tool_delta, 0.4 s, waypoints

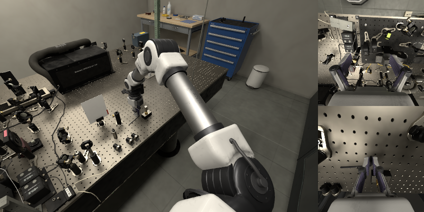R -131 612 617, -1 100 1, 60 -1 80, 8. L -541 374 78, 0 100 0, -68 0 -73, 96. Camera 1527, 0 67 74, 100 0 0

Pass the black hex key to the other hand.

R490460499500505516501 L500501500500500500500
